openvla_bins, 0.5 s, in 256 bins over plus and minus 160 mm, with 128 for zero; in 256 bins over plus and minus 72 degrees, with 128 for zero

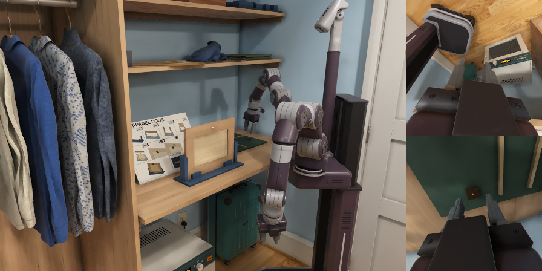R 309 -35 2136, -11 92 38, -66 -35 66, 49. L 244 387 1175, 4 82 58, -100 8 -4, 40. Base. Camera 1514, -1 -96 -28

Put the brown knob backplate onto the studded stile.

127 154 140 115 131 116 132 128 128 128 128 128 128 108 128 128 128
